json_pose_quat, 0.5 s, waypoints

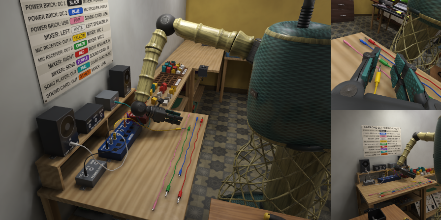R 479 -265 81, -93 -6 -37, -6 100 0, 34. Base. Camera 741 909 762, -14 -87 -46, -99 15 2
{"arm": {"position": [0.479, -0.265, 0.081], "rotation": [0.563, 0.025, -0.826, 0.018], "gripper": 0.034}, "base": [0.000, 0.000, 0.000]}

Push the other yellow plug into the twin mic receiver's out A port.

{"arm": {"position": [0.479, -0.266, 0.069], "rotation": [0.561, 0.027, -0.827, 0.021]}}
